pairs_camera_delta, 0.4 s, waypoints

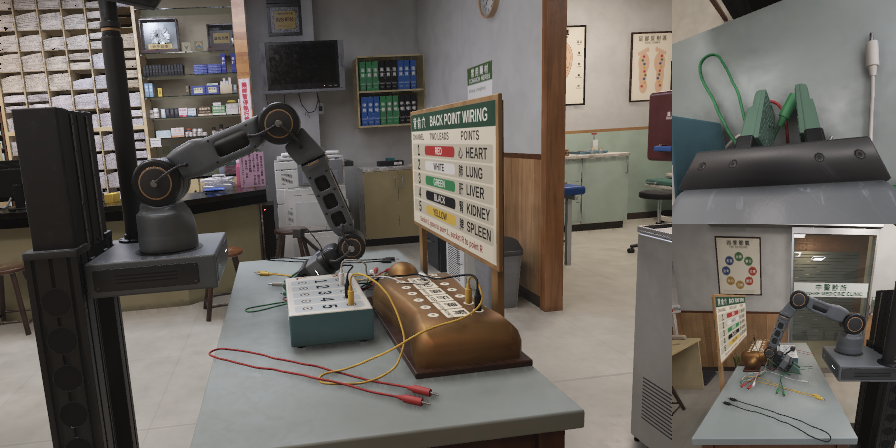R -114 158 1309, -81 57 14, 5 -17 98, 25. Base. Camera 390, -6 -98 -16

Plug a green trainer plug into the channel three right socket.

position x=+0 y=+0 z=+0 grip=-25 | base forward=+0 left=+0 turn_left=+0.0
